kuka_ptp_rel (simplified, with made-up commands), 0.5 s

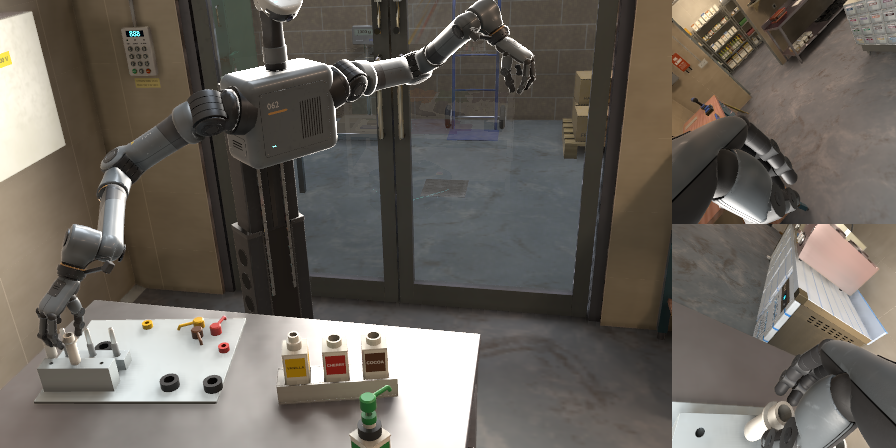R joints -45 47 30 102 28 -55 59, 231 -724 1024, 0 0 -100, 35 -94 0, 36, tips 17 20 124, 26 73 125, 6 72 125, -13 40 67. L joints -25 81 54 118 74 -91 37, 427 538 1379, 0 0 -100, -90 -44 0, 5, tips 17 -36 124, 24 -57 125, 6 -57 125, -13 -40 67. Torso joints 856. Base. Camera 1709 -929 1906, -75 49 -43, 57 82 -7

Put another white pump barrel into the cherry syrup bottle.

R: GRIP(19.2)
R: SET_thumb({thumb_x 0.2, thumb_y 5.6, thumb_z 0.0})
R: SET_index({index_x -0.5, index_y -6.3, index_z 0.0})
R: SET_middle({middle_x 0.0, middle_y -8.3, middle_z 0.1})
L: GRIP(4.9)
